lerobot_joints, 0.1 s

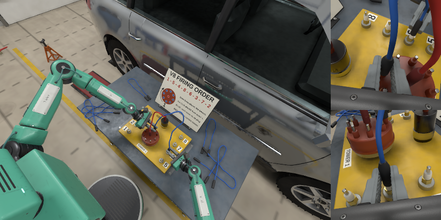R joints 64 60 -88 102 -30 35 -90, 566 -160 98, 14 92 -35, 99 -15 0, 15. L joints 107 30 -130 104 -9 7 -78, 600 -5 142, 21 -79 -58, -97 -26 0, 15. Torso joints 700. Base. Camera 305 -279 1023, 43 30 -85, 64 -76 6
{"right_j1.pos": 64.3, "right_j2.pos": 59.8, "right_j3.pos": -87.6, "right_j4.pos": 102.1, "right_j5.pos": -29.9, "right_j6.pos": 35.0, "right_j7.pos": -89.9, "right_grip.pos": 14, "left_j1.pos": 106.6, "left_j2.pos": 29.9, "left_j3.pos": -130.2, "left_j4.pos": 104.5, "left_j5.pos": -8.7, "left_j6.pos": 6.9, "left_j7.pos": -78.2, "left_grip.pos": 14, "t1.pos": 699.5, "forward.pos": 0.0, "left.pos": 0.0, "turn_left.pos": 0.0}

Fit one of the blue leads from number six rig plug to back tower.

{"right_j1.pos": 64.2, "right_j2.pos": 60.0, "right_j3.pos": -87.5, "right_j4.pos": 102.0, "right_j5.pos": -29.8, "right_j6.pos": 35.3, "right_j7.pos": -90.0, "right_grip.pos": 28, "left_j1.pos": 106.9, "left_j2.pos": 29.9, "left_j3.pos": -130.3, "left_j4.pos": 104.5, "left_j5.pos": -8.6, "left_j6.pos": 7.0, "left_j7.pos": -78.0, "left_grip.pos": 23, "t1.pos": 700.2, "forward.pos": 0.1, "left.pos": -0.1, "turn_left.pos": 0.0}
